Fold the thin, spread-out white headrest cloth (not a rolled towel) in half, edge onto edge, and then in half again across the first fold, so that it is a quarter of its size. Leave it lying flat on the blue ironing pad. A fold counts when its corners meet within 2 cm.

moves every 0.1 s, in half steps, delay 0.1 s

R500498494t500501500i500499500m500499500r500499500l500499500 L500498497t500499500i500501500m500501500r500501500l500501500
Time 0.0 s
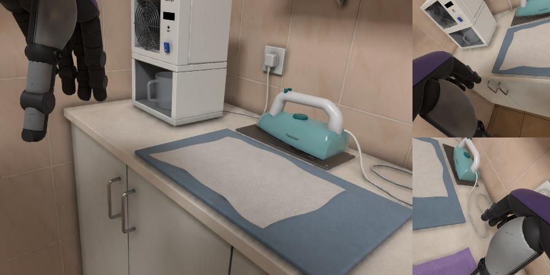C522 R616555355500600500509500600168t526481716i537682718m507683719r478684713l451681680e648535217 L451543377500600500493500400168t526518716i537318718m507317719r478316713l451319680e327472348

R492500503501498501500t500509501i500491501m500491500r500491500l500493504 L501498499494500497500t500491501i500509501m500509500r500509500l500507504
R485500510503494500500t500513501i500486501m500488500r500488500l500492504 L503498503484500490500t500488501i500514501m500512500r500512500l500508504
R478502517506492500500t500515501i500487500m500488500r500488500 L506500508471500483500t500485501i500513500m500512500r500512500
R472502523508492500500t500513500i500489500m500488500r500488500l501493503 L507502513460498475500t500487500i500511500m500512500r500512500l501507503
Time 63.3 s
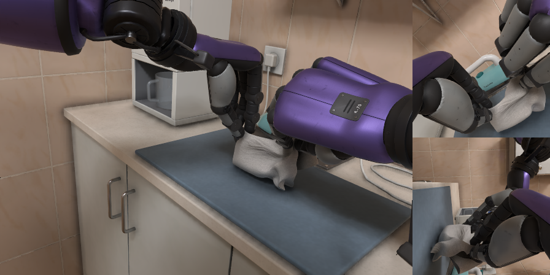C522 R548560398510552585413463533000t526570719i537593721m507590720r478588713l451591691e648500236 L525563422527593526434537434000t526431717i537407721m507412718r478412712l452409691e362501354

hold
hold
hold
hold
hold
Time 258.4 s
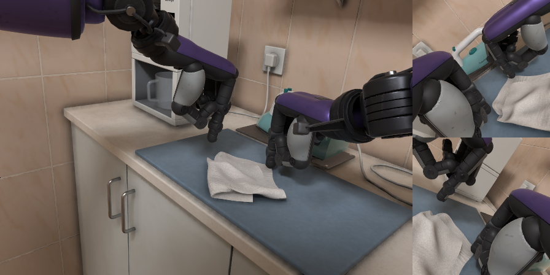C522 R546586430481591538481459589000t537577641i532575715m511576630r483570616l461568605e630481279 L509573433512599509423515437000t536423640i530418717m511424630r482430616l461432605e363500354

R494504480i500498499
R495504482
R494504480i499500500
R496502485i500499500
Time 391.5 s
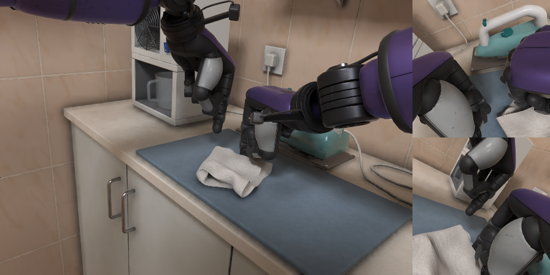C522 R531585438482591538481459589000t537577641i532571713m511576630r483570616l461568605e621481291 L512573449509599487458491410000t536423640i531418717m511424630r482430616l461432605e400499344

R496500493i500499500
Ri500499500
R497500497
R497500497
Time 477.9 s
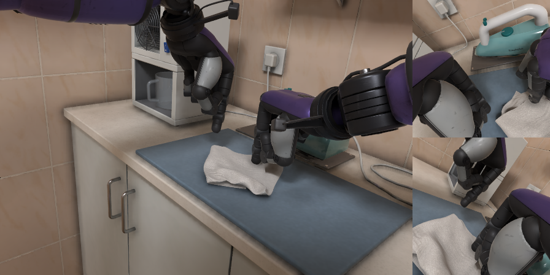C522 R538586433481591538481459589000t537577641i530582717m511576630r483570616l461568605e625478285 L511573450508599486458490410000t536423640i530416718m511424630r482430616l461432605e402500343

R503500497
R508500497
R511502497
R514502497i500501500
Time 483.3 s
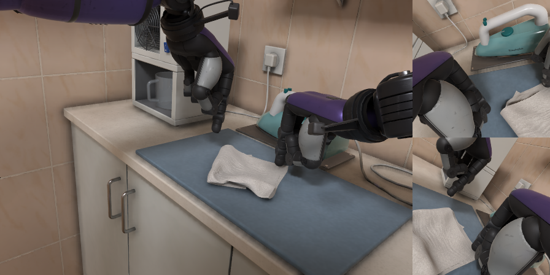C522 R552585431482591538480459589000t537577641i530584718m511576630r483570616l461568605e630479278 L511573450508599486458490410000t536423640i530416718m511424630r482430616l461432605e402500343

R500502497
hold
R500502497
hold
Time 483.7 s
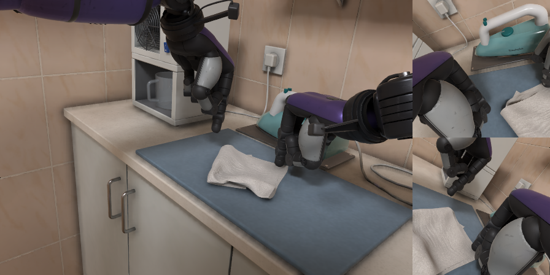C522 R552586431482591538480459589000t537577641i530584718m511576630r483570616l461568605e630479278 L511573450508599486458490410000t536423640i530416718m511424630r482430616l461432605e402500343

hold
Ri499501500
R496500501
R490502504
R486502506i499500500
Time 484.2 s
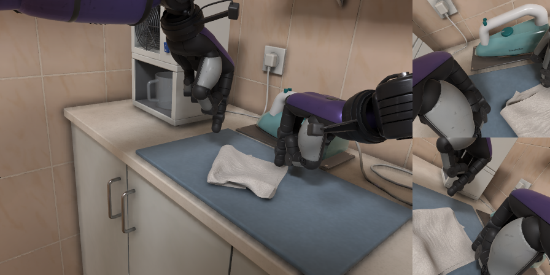C522 R552586432482591538480459589000t537577641i530583718m511576630r483570616l461568605e630479278 L511573450508599486458490410000t536423640i530416718m511424630r482430616l461432605e402500343

R486500506i499500500
R486502506
R485500507i499502500
R485500507
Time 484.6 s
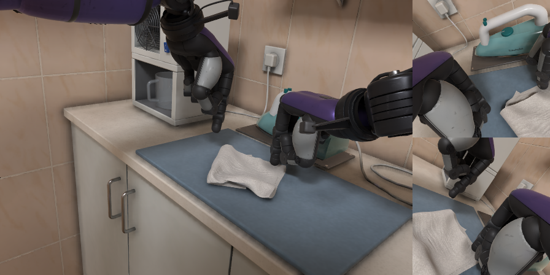C522 R549586433482591538480459589000t537577641i530582717m511576630r483570616l461568605e628479280 L511573450508599486458490410000t536423640i530416718m511424630r482430616l461432605e402500343

R485500507i499500500
R487500507i501495499
R489500506i501493498
R492500503i500498499
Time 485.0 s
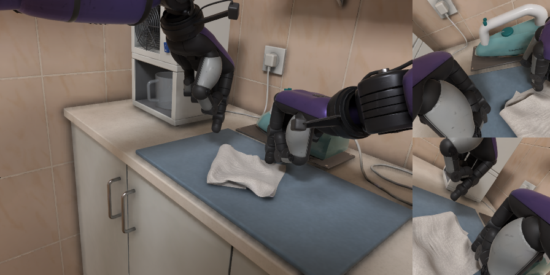C522 R546586435482591538480459589000t537577641i531580717m511576630r483570616l461568605e626479283 L511573450508599486458490410000t536423640i530416718m511424630r482430616l461432605e402500343

Ri500499499
R497502497i500501500
Ri500498499
R500496497i501495498
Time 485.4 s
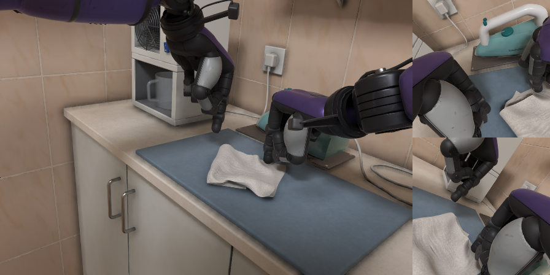C522 R546586436482591538480459589000t537577641i531579716m511576630r483570616l461568605e626479284 L511573450508599486458490410000t536423640i530416718m511424630r482430616l461432605e402500343

R500486497i501494498
R504478493i501494498
R520480486500500503500i499503502
R534488477i499505502
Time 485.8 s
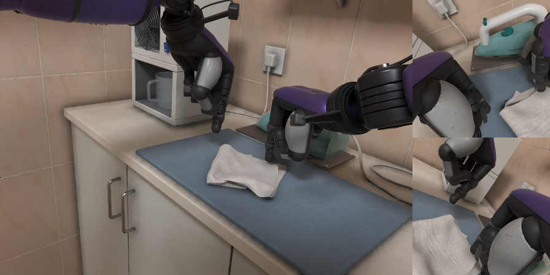C522 R546583435482591538480459589000t537577641i532573714m511576630r483570616l461568605e626477283 L511573450508599486457490410000t536423640i530416718m511424630r482430616l461432605e402500343

R532494478500500500500i499506502
R522498486i499507503
R508498491i499505502
hold
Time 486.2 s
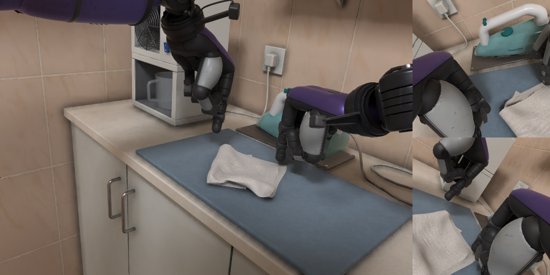C522 R552582432481590538481458589000t537577641i530582717m511576630r483570616l461568605e630478277 L511573450508599486458490410000t536423640i530416718m511424630r482430616l461432605e402500343

hold
hold
R508510500
R516520501
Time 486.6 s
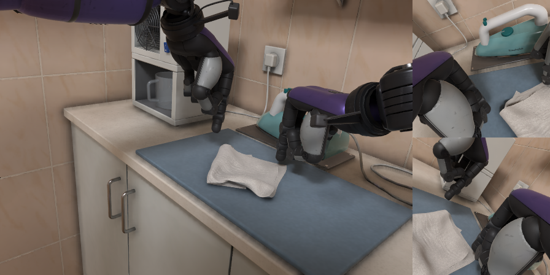C522 R552582432481591538481459589000t537577641i530583718m511576630r483570616l461568605e630477277 L511573450508599486458490410000t536423640i530416718m511424630r482430616l461432605e402500343

R511516500
R504504499500502500500
hold
hold
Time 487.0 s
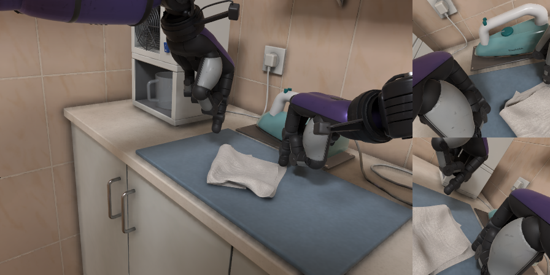C522 R554586432481591538481459589000t537577641i530583718m511576630r483570616l461568605e630480277 L511573450508599486458490410000t536423640i530416718m511424630r482430616l461432605e402500343

hold
hold
R500498497
R500500497i500501500
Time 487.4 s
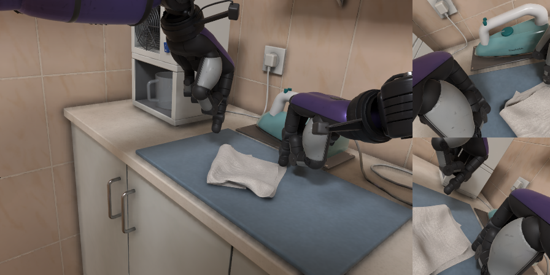C522 R554586432482591538481459589000t537577641i530583718m511576630r483570616l461568605e630479277 L511573450508599486458490410000t536423640i530416718m511424630r482430616l461432605e402500343

hold
Ri500501500
R500502497
Ri500498500
Ri500497499
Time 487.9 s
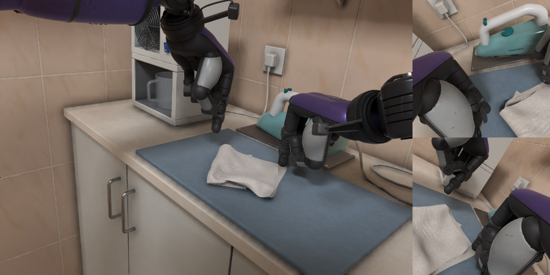C522 R554586432482591538481459589000t537577641i530584718m511576630r483570616l461568605e630480277 L511573450508599486458490410000t536423640i530416718m511424630r482430616l461432605e402500343

Ri500499500
hold
hold
R499502499
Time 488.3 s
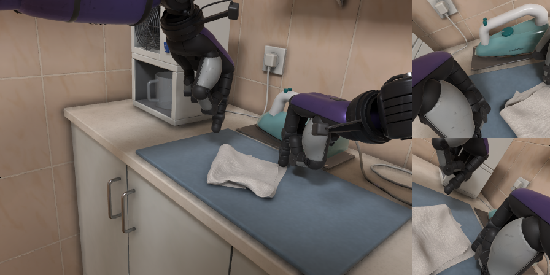C522 R554586432482591538481459589000t537577641i530583718m511576630r483570616l461568605e630480277 L511573450508599486458490410000t536423640i530416718m511424630r482430616l461432605e402500343

R494502503i500501500
R490502504
R487502504
R487500504
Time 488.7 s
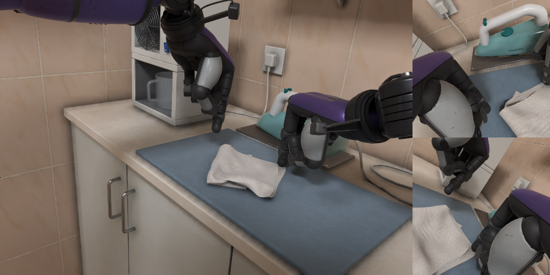C522 R553586433482591538481459589000t537577641i531581717m511576630r483570616l461568605e630480278 L511573450508599486458490410000t536423640i530416718m511424630r482430616l461432605e402500343

R487500504
R486500506i499505501
R486500506
R487500504i499506502
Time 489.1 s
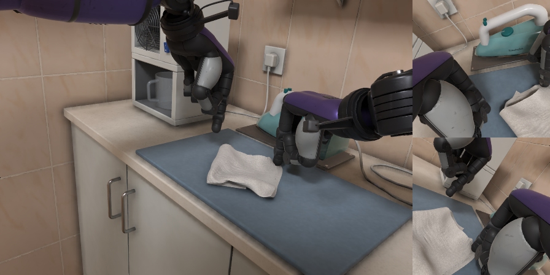C522 R551586434482591537481459589000t537576641i531580717m511576630r483570616l461568605e628479280 L511573450508599486458490410000t536423640i530416718m511424630r482430616l461432605e402500343

R489500506i499506502
R489500506i499507502
R489500506i499507502
R487502504
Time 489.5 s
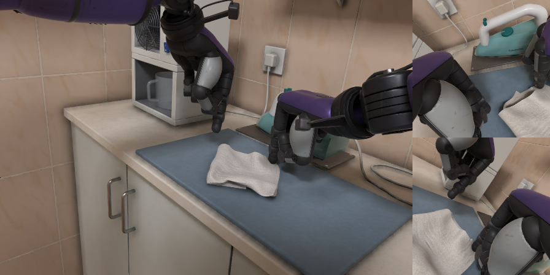C522 R548586436482591537481459589000t537577641i530582717m511576630r483570616l461568605e627479283 L511573450508599486458490410000t536423640i530416718m511424630r482430616l461432605e402500343

R487502504
R487502504i499507502
R487502504
R489502503
